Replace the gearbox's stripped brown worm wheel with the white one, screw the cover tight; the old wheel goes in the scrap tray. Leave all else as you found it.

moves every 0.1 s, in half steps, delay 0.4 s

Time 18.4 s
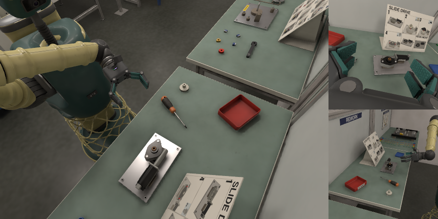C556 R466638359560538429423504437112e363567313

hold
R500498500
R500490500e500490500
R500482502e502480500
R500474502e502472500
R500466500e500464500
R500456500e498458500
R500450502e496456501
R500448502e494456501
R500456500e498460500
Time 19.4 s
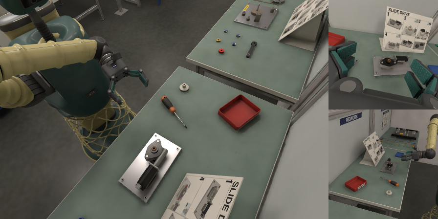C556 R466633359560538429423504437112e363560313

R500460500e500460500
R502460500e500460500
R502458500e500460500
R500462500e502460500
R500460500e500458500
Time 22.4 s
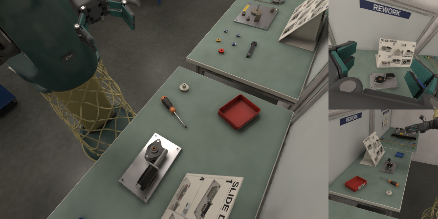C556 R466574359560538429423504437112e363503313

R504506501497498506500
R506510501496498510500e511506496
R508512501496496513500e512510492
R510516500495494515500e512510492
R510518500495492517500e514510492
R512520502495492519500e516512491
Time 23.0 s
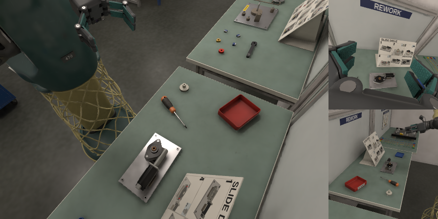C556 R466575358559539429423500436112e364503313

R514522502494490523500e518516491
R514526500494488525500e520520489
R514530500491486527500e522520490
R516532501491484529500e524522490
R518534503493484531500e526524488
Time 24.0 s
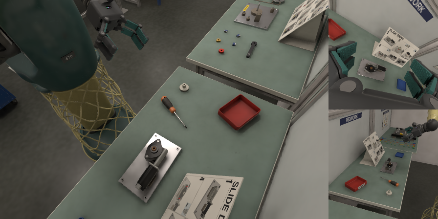C556 R474589359552556435448461424112e376513308

R519548509493472537500e533536487
R520550512493468537500e533538487
R518550511493466537500e533538487
R516550511496466536500e531540487
R518550513498464536500e531542487
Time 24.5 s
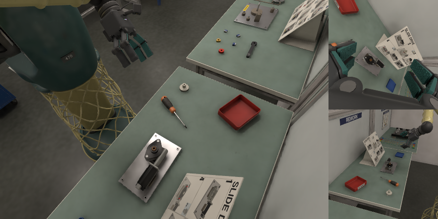C556 R479602361545568442484442420112e385522305

R517552517498462536500e532544489
R517552519498462534500e532544491
R515552519498462532500e530544491
R513550519501460531500e526544490
R513550519501458531500e526546490
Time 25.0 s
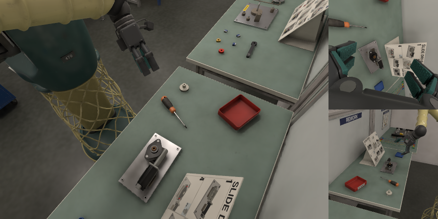C556 R484616364536580452533441426112e394533302

R513550520503458529500e528548493
R512550522503458527500e525546494
R510548522504458525500e523544494
R508546522506460523500e523544496
R508546522506460521500e523542498
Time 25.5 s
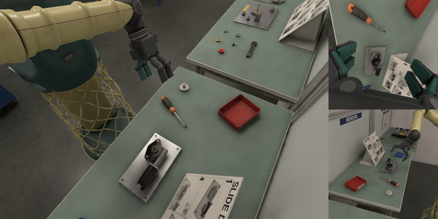C556 R488631370526589463574457448112e402546300

R508546524507460519500e521544498
R508540524507462517500e519542497
R506538523507462517500e519542497
R506536521507464516500
R504536521508466512500
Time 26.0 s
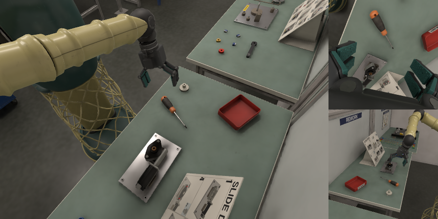C556 R490644376516596476596479481112e409558299

R504534521508468510500
R503530519508470510500
R503526517508474510500
R503524517507476507500
R503522517507478505500
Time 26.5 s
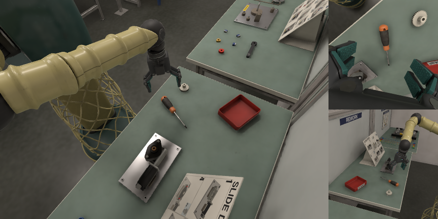C556 R492655382508599487599494516112e414568299

R502520514507480505500
R502518513505482505500
R502514511504486503500
R501512508504488503500
R501508506504492501500
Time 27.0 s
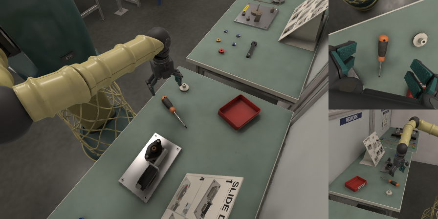C556 R493662387503600496592499539112e416576300

R501504504502494500500
R500502502
hold
R500500502
hold
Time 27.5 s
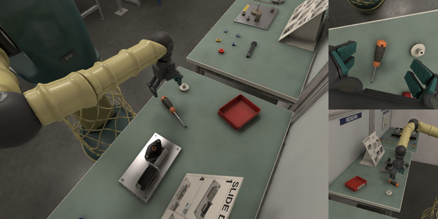C556 R493665389500600500587500549112e417579300

hold
R499512496500500500460
R496528489502498500460
R495548485502498500460
R495564485500498500460
R497566491500498500476
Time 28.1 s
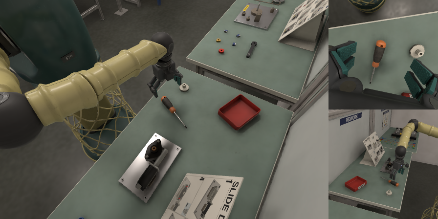C556 R493666389500600500586500550112e417580300

R498558498500500500500
R500540500
R500524500
hold
hold
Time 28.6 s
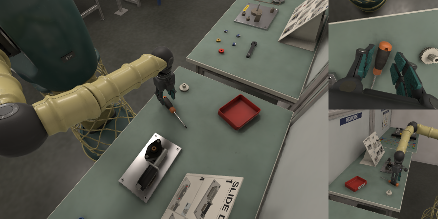C556 R492681386500600501586500552046e417589298

hold
hold
R500500500
R500502502
R500504502
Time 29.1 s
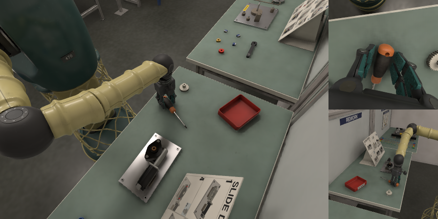C556 R492685386500600500586500551046e418590299

R500506500
R500508500
R500508500
R500508500
R500506500
R500506500
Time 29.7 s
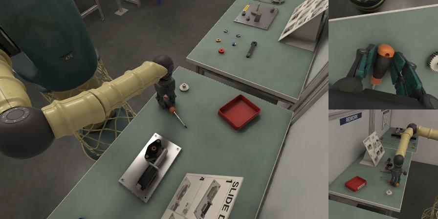C556 R492687386500600500586500551046e418591299

R500500500
hold
hold
hold
hold
hold
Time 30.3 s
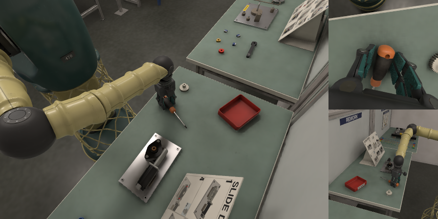C556 R492688386500600500586500551046e418592299

R500498500
R500496500500500500460
R500496500500500500460
R500498500498500500460
R500500502498500500467
R500500502500500500500
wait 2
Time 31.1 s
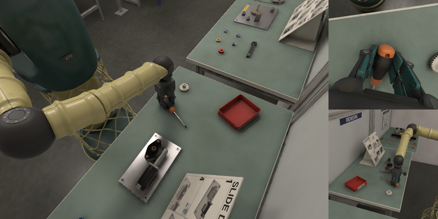C556 R492687386500600500586500551032e418591299

R500482500
R500460500
R500432500500502500500
R500412502500506498500
R500408500503518492500
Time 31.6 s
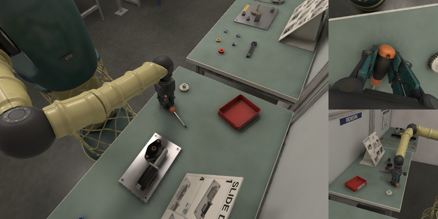C556 R492687386500600500586500551032e418590299

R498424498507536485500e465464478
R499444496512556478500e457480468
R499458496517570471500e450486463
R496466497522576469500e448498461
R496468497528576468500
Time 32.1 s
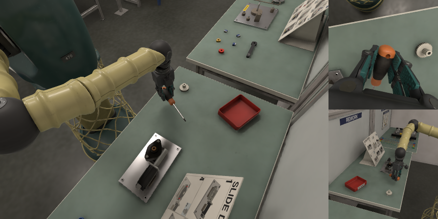C556 R492666386505600501591495542032e412578296

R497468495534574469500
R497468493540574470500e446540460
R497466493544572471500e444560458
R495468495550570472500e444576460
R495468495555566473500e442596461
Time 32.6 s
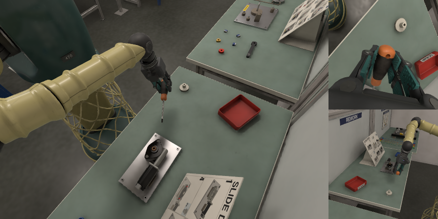C556 R492655385535593508591468472032e398578285

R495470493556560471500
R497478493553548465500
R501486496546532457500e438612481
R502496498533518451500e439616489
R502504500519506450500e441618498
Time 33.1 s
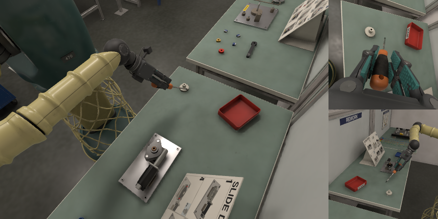C556 R491646383565575514542480412030e383600275

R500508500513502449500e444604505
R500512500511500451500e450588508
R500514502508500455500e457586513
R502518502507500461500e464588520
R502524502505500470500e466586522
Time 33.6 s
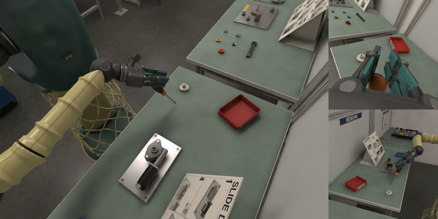C556 R491644382591536518519500402022e368630273

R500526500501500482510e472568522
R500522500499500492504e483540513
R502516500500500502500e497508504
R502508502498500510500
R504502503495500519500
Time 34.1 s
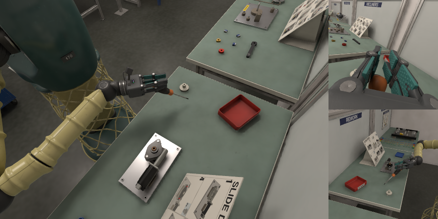C556 R491648382598502519519501402021e358651277

R506504503493500531500
R506504501493500541500e555384477
R506504501492500545500
R506504503490500547500e565360491
R506502503489500549500
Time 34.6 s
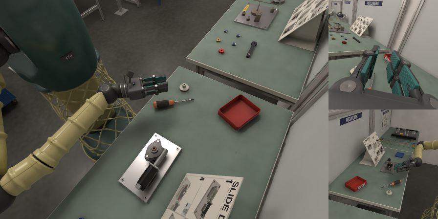C556 R491651382598511519519500402029e363640275

R504502503489500551500
R504502501489500551500
R504504501491500551500
R506504501491500551500e556382538
R506502501491500551500
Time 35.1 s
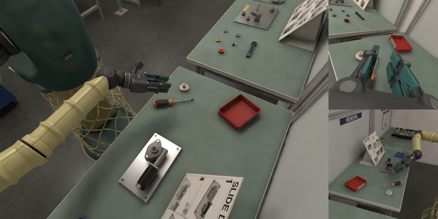C556 R492652382584551516519500402029e380603273

R504502501489500549500
R504502501489500549500
R504504503491500549500e560464549
R506502501491500549500
R506502501490500545500
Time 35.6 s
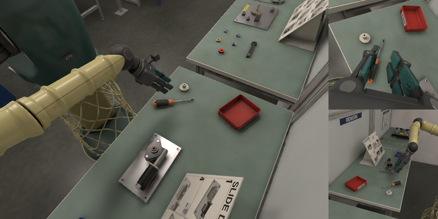C556 R493653382552585510519500402029e395573284

R504502503491500539500
R504502503495500528500
R504502501497500516500
hold
R500500500500500502500
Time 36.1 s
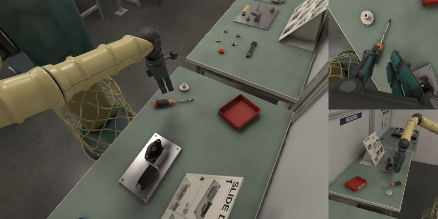C556 R494654382511599502520500402029e410566297

hold
hold
R498500502498490500500
R494500501498474500500
R491500503500454500500
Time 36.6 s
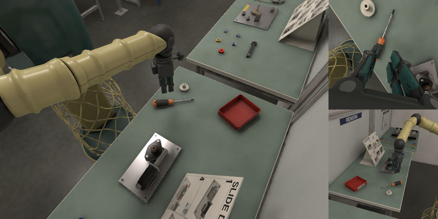C556 R494654383500600500520500402029e413567299

R487500504500436500500
R485504504500424500500e496524489
R487508504500418500500e494526487
R487510502500416502500e497524491
R489510502500418502500
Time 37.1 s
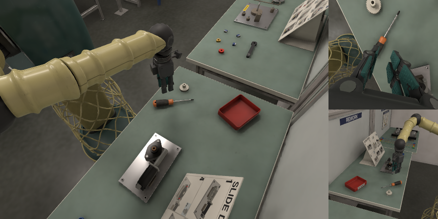C556 R493654383500600500545500411029e412568298

R489512504500418500500
R489514502500416500500
R489514502500416500500
R489512502500416500503e497520493
R487512504500418502500e499524494
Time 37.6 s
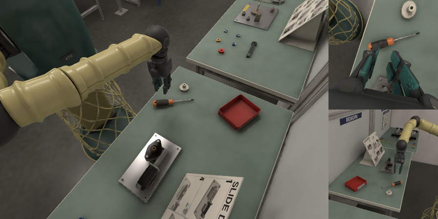C556 R489656384500600500595500469029e411574295

R487514504500418502518
R491512503500418500500
R491512503500416500520
R489512502500416500500
R491512503500418500511e500518498
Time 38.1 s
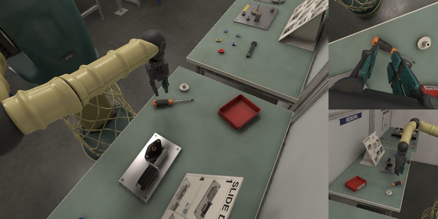C556 R486660384500600500588500547035e410580294

R492512501500422500500e497516495
R492512501500430500500e498514498
R494508501500448500500e498508498
R498504502500468500500e504504503
R500502502498484500500
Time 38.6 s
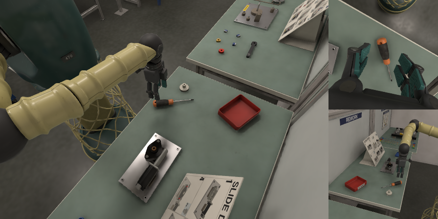C556 R484664385500600500527500596071e410584292

hold
hold
hold
R502516500500500500486
R504536499502500500476
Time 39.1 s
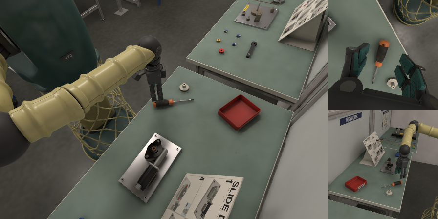C556 R483665385500600500491501600071e410585292

R504562499
R504578499500498500500e510548504
R502574500e508548503
R502558500500500500500e508536503
R502534502e507522505
